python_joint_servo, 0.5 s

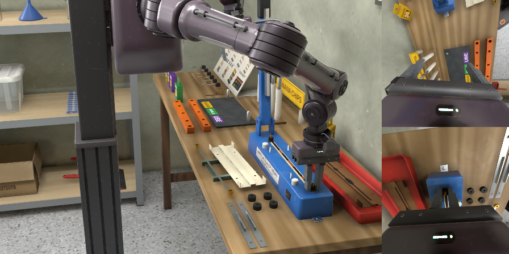R joints 80 58 -109 99 -63 -10 41, 431 -295 78, 0 0 -100, -100 1 0, 15. L joints 134 79 -131 126 -74 4 -150, 412 303 281, 19 -11 -98, -94 27 -22, 110. Torso joints 788. Base. Camera -105 -1372 726, 18 91 -38, 98 -20 -1
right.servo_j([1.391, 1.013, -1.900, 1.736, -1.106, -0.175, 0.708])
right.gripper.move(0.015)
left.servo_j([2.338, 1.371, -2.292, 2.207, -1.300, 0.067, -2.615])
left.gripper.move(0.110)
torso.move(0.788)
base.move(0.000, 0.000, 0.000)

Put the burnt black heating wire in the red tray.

right.servo_j([1.448, 1.053, -1.862, 1.786, -1.186, -0.142, 0.714])
right.gripper.move(0.000)
